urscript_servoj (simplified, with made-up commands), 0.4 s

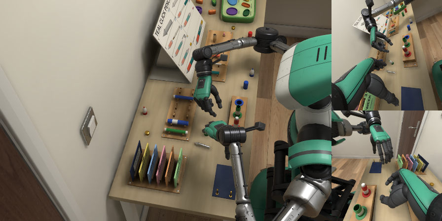R joints 75 53 -52 108 120 -78 -12, 424 -82 107, -53 24 -82, 32 94 7, 20, tips 15 23 124, 15 71 125, 7 44 74, -10 40 66, -21 39 60. L joints 91 65 -56 139 92 -72 14, 389 86 136, 0 0 -100, -49 87 0, 96, tips 15 12 123, 21 -106 124, 4 -106 125, -13 -107 122, -28 -104 102. Torso joints 128. Base. Camera 352 859 1298, 18 -60 -78, -98 -21 -6
right: servoj([1.3097, 0.9282, -0.9048, 1.8847, 2.0999, -1.3628, -0.2049])
right: rq_move(202)
right: set_thumb([0.015, 0.023, 0.124])
right: set_index([0.015, 0.071, 0.125])
right: set_middle([0.007, 0.044, 0.074])
right: set_ring([-0.010, 0.040, 0.066])
right: set_little([-0.021, 0.039, 0.060])
left: servoj([1.5886, 1.1284, -0.9815, 2.4256, 1.6106, -1.2536, 0.2384])
left: rq_move(0)
left: set_thumb([0.015, 0.012, 0.123])
left: set_index([0.021, -0.106, 0.124])
left: set_middle([0.004, -0.106, 0.125])
left: set_ring([-0.013, -0.107, 0.122])
left: set_little([-0.028, -0.104, 0.102])
set_torso([0.128])
set_base([0.000, 0.000, 0.0000])

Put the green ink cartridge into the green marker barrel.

right: servoj([1.4135, 0.7686, -0.9542, 1.7967, 1.8886, -1.3839, -0.3440])
right: rq_move(204)
right: set_thumb([0.015, 0.022, 0.124])
right: set_little([-0.021, 0.039, 0.059])
left: servoj([1.5884, 1.1291, -0.9810, 2.4257, 1.6116, -1.2529, 0.2380])
set_base([0.000, 0.000, 0.0002])
